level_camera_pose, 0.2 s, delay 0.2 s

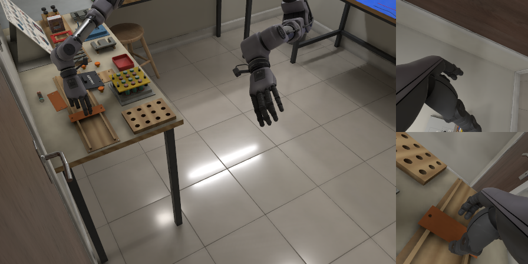R -482 933 1145, 1 100 -2, 49 -2 -87, 55, tips 15 12 125, 24 82 126, 5 82 125, -11 40 66, -27 38 59. L 192 699 805, 39 78 -49, 32 39 86, 96, tips 15 12 123, 26 -105 124, 5 -106 125, -16 -106 122, -40 -102 103. Base. Camera 1778, -1 69 73, 100 2 0
R379733536501600498549498413055t500500500i500500500m500500500r500500500l500500500 L548675451539578451532539586096t500500500i500500500m500500500r500500500l500500500 B500500500

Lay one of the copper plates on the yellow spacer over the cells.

R379740536501600499550499413055i500501500
